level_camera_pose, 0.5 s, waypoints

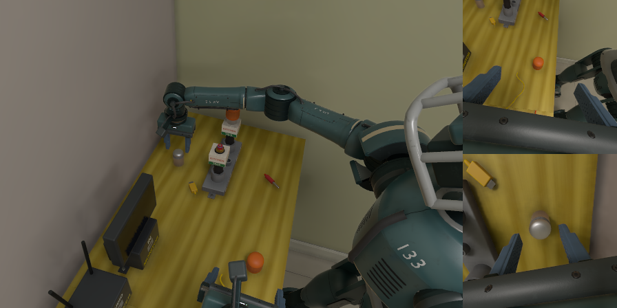R -114 786 787, 0 100 0, -99 0 17, 56. L 76 589 244, 22 65 73, 95 2 -30, 110. Base. Camera 1719, 6 71 70, 100 -8 0
R472697447500600500401500517056 L519647311522565573595502470110 B500500500

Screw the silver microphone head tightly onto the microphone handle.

R472703447500600500402500517056
